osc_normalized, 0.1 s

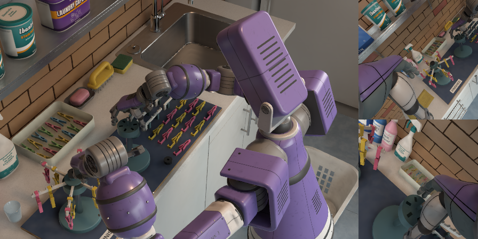R 527 -41 192, 0 0 -100, 99 16 0, 90, tips 15 -6 124, 24 99 125, 6 99 125, -10 40 66. L 329 399 449, 0 0 -100, -92 39 0, 90, tips 15 6 124, 23 -99 125, 6 -99 125, -10 -40 66. Base. Camera -263 1072 1477, 35 -65 -68, -88 -48 1

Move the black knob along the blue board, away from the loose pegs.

[0.000, -0.002, 0.057, 0.000, 0.000, 0.000, -0.87, 0.000, 0.000, 0.000, 0.000, 0.000, 0.000, 0.000, 0.000, 0.000, 0.000, 0.000, 0.000, 0.000, 0.000, 0.000, 0.000, 0.000, 0.000, -0.88, 0.000, 0.000, 0.000, 0.000, 0.000, 0.000, 0.000, 0.000, 0.000, 0.000, 0.000, 0.000, 0.000, 0.000, 0.000]
